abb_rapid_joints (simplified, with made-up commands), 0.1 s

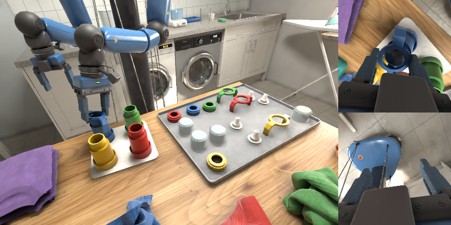R joints 9 -21 133 0 -112 -9, 289 -250 146, 0 0 -100, 0 -100 0, 94. L joints -35 11 94 0 -88 -97, 476 -64 120, 23 -17 -96, -71 64 -29, 59. Torso joints 772. Base. Camera 928 167 423, -81 1 -58, 7 100 -7
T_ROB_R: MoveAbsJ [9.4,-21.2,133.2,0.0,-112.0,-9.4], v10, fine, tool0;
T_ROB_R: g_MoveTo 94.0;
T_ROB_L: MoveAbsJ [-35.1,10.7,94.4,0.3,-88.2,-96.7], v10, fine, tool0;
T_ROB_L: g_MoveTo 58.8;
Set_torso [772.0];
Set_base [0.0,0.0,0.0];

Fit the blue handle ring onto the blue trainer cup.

T_ROB_R: MoveAbsJ [9.4,-21.1,133.1,0.0,-112.0,-9.4], v10, fine, tool0;
T_ROB_L: MoveAbsJ [-35.1,15.1,89.0,0.1,-94.0,-96.7], v300, fine, tool0;
T_ROB_L: g_MoveTo 49.0;
Set_base [0.2,-0.1,0.0];
